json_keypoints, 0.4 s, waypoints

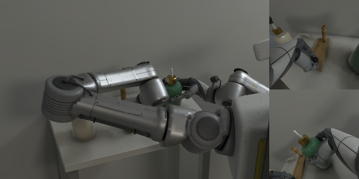R 512 295 78, -5 96 -26, 100 5 0, 70, tips 11 7 134, 25 93 135, 7 94 135, -11 95 131. L 400 421 36, 34 -16 -93, -42 -91 0, 10, tips 15 -31 134, 17 -68 135, 7 -47 76, -11 -44 68. Camera -927 378 952, 86 3 -51, 2 -100 -3
{"right": {"points": [517.9, 179.5, 109.0, 466.9, 292.9, 77.7, 557.2, 297.4, 77.6], "thumb": [11.4, 7.0, 134.2], "index": [25.5, 92.9, 135.1], "middle": [6.9, 94.2, 135.3], "ring": [-10.8, 95.1, 131.0]}, "left": {"points": [360.0, 439.8, 147.1, 394.1, 406.9, 35.8, 406.8, 434.1, 35.7], "thumb": [15.4, -31.1, 133.7], "index": [16.5, -67.7, 134.8], "middle": [6.9, -47.0, 76.3], "ring": [-10.6, -43.5, 68.1]}}

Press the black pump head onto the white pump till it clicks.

{"right": {"points": [517.5, 178.6, 109.2, 474.0, 292.6, 78.1, 550.4, 296.1, 78.2], "thumb": [8.4, 37.9, 130.2], "index": [24.2, 76.7, 134.5], "middle": [6.5, 84.9, 134.2], "ring": [-10.3, 90.1, 131.1]}, "left": {"points": [359.9, 440.5, 154.7, 396.3, 411.8, 43.6, 404.9, 429.9, 43.5], "thumb": [16.2, -47.0, 129.2], "index": [18.8, -52.7, 130.1], "middle": [7.0, -47.2, 71.4], "ring": [-10.6, -44.6, 63.0]}}
